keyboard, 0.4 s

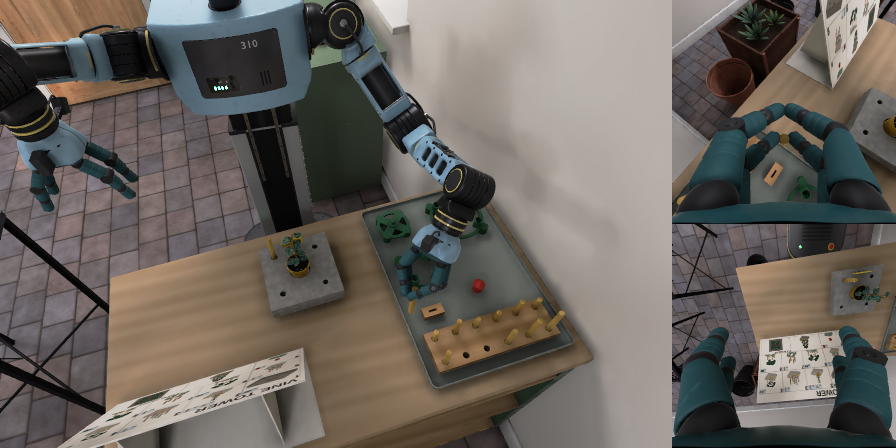R -441 505 453, 0 100 0, 99 0 16, 112, tips 19 -66 131, 19 66 131, -19 66 131, -19 -66 131. L 103 731 366, -44 71 -55, -78 0 63, 0, tips 18 7 130, 19 -6 130, -19 -12 132, -19 12 131. Base. Camera 951, -5 81 59, 100 6 0

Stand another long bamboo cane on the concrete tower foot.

L> a58 f7 w20 e16
